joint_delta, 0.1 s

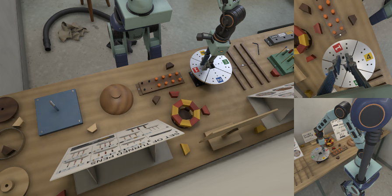R joints -29 27 -4 109 2 44 127, 448 197 949, 0 0 -100, -97 24 0, 20. Torso joints 377. Base. Camera 855 -318 1662, -40 22 -89, 34 94 8

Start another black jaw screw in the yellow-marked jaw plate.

R546472528521481507352500 B500500500
